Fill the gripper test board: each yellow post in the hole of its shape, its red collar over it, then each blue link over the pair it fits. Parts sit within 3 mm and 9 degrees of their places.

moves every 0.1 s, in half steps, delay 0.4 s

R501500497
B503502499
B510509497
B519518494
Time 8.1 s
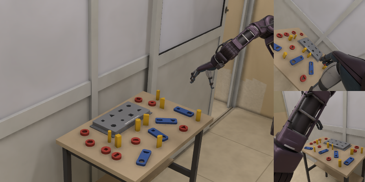C527 R586693656500600499415500552081t513490603i518589604m503590605r489590602l476588586e657633686

B529527492
B537534489
R493502499 B544540487
B548543486
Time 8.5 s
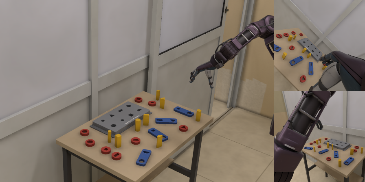C527 R584693656499600499415500553081t513490603i518589604m503590605r489590602l476588586e655633686

B550545486
B549544485
B547542486
B542538487
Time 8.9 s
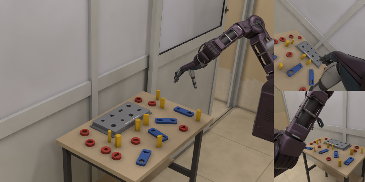C527 R564693655500600499417500555081t513490603i518589604m503590605r489590602l476588586e639633683

B535532490
B527525492
B517515495
hold
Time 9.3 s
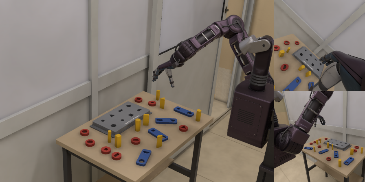C527 R536694655500600499419500559081t513490603i518589604m503590605r489590602l476588586e611633680

hold
hold
hold
hold
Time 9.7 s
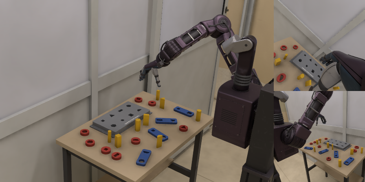C527 R526694656500600499420500560081t513490603i518589604m503590605r489590602l476588586e602633679

hold
hold
hold
hold
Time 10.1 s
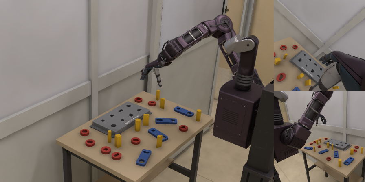C527 R528693656500600499420500560081t513490603i518589604m503590605r489590602l476588586e602633679

Rr500498500
Ri501500500m501500500r500479500l501492504
Ri502500500r501454487l503466504
Rm502500500r502451465l506448486
Rr502468455l505457464
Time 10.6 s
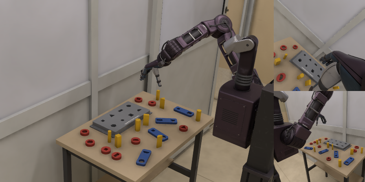C527 R528693656500600499420500560081t513490603i518589604m503590605r489590602l476588586e602633679

Rr501491470l503480464
Rr500499487l500498477
Rr500500496l500500494
R495502496500498500500r500500498l501500498
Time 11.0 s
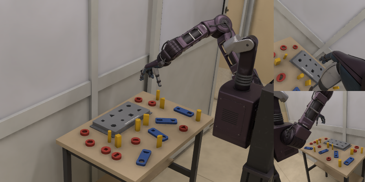C527 R528693656500600499420500560081t513490603i520589604m505590605r491538578l481542582e602633679

R479512492500492500500r500500499l500500499
R459528482500484500500l500500499
R440554477500476500500l500500499
R428576473500470500500t500506501i500492501m500493500
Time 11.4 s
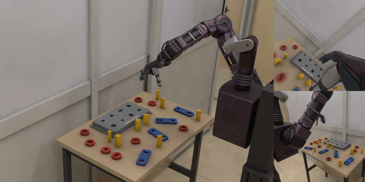C527 R528693656500600499420500560081t513489603i520589604m505590605r491534556l482532552e602633679

R423592471500468500500t500512501i500485501m500488500e426560493
R419598469501466502500t500513501i500487501m500488500e425568487
R419602469501466502500t500512500i500489500m500488500e425576484
R419602469501466502500t500512500i500489500m500488500e428586485
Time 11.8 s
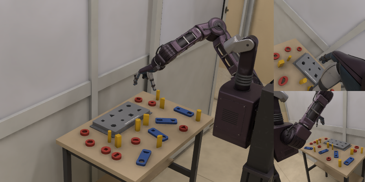C527 R520700653500600499414501551081t513490603i520589604m505589605r491534556l482532551e596637679

R419600469501466502500t500513500i500490500m500488500e433602489
R421598468499466503500t500512500i500490500m500488500e440624496
R427596471499468503500t500506499i500497499m500497499r500500499l500501499e447640497
R435592476499472503500t501518496i499491498m500492498r500500498l500500498e457640491
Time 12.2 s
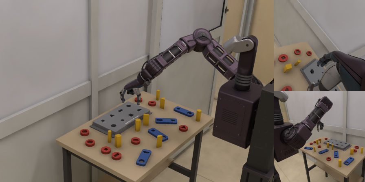C527 R505718648501600500405501532055t513505605i520571606m505574605r491534556l482532551e582650677

R449578481501480502500t500502500i500497500m500498500r500499500l500500499e472616484
R467556487501486502500t501513497i500491499m500491498r500500499l500500499e484582484
R483532491t500496502i501502501m500501501r500500501l500500501e491548489
R493512497t499494501e498520497
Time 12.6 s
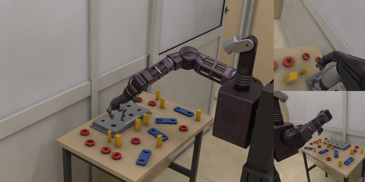C527 R490736643501600500401501511031t513518604i520561605m505562605r491534555l482533550e570671676

hold
Ri500502500
hold
hold
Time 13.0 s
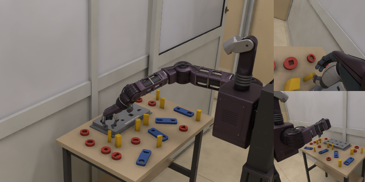C527 R484746641501600500400501503019t513526603i520556605m505557604r491534555l482533550e566688673

hold
R502498496
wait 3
R502512503e501516506
R503526505t500501500
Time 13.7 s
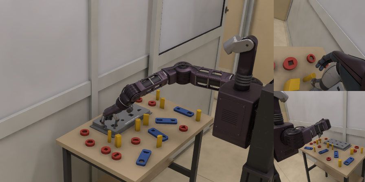C527 R484746641500600500400500503028t512519604i520559605m505560605r491534555l482533550e565689673

R501538506t501505499i500497499m500497499r500500499l501500499e507548508
R501536502t500504500i500495500m500495500r501500500l501500500e504550502
R503528501t500504500r500500501e504544502
R502516499t500502501i500497501m500496501r500500501e503526501
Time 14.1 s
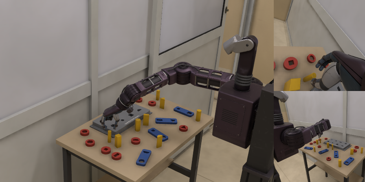C527 R484747641500600500400500503028t512519604i520559605m505560605r491534555l482533550e565689673

R502508499t500503500i500495500m500495500
Rt500503500i500495500m500495500
Rt500504500i500494500m500494500
Rt500504500i500495500m500495500
